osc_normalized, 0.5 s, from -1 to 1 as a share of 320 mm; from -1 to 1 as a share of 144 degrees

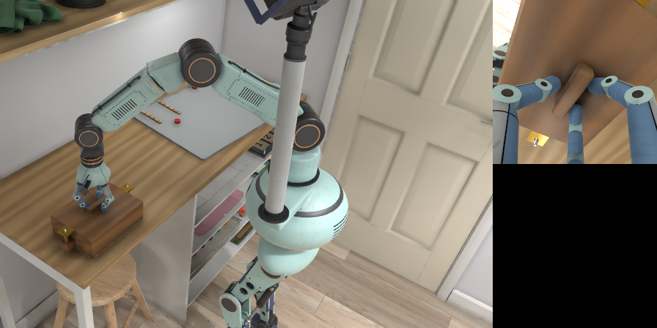R 396 443 97, -4 1 -100, 100 3 -4, 36, tips 0 -28 146, 21 14 146, -21 14 146. Base. Camera -456 1164 1115, 37 -71 -60, -83 -54 13

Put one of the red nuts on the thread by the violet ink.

[0.057, -0.175, 0.114, 0.003, -0.003, 0.055, 0.50, 0.000, 0.005, 0.000, -0.004, -0.003, 0.001, 0.004, -0.003, 0.001, 0.000, 0.000, 0.000]
